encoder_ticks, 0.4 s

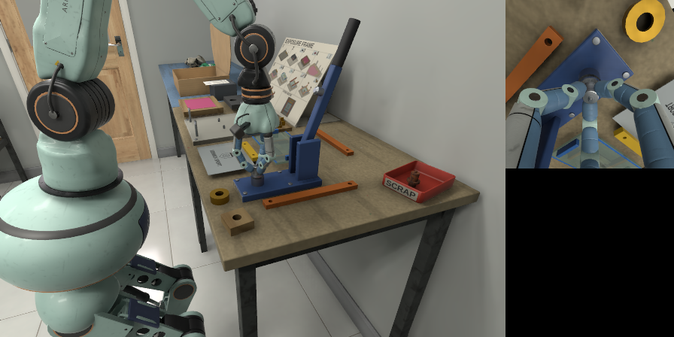R joints 21 5 127 6 39 -132, 313 -126 65, -1 1 -100, -28 96 1, 11, tips 0 -13 146, 12 7 146, -12 7 146. Torso joints 219. Base. Camera 117 -672 374, 28 83 -48, 94 -33 -3
2289,2106,3498,2115,2491,550,11,0,-13,146,12,7,146,-12,7,146,219,0,0,2048

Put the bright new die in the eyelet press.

2288,2110,3499,2116,2484,549,28,0,15,127,-23,-14,115,21,-12,117,218,0,0,2048
